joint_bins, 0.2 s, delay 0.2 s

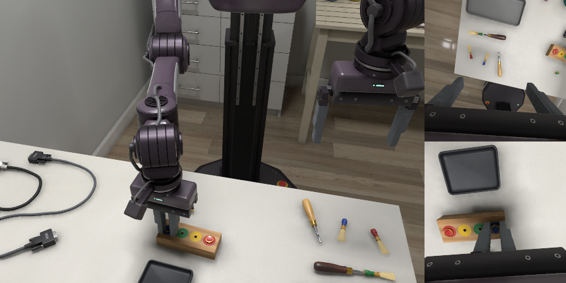R joints 33 -3 -4 62 -6 -95 25, 611 -167 36, 0 0 -100, -24 -97 0, 15. L joints 117 19 -125 76 -72 30 144, 578 149 255, 0 0 -100, 0 -100 0, 110. Torso joints 755. Camera 1053 -55 610, -78 -5 -62, -6 100 0

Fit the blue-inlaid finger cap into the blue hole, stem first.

128 128 128 129 128 127 128 68 128 128 128 128 128 128 128 255 128
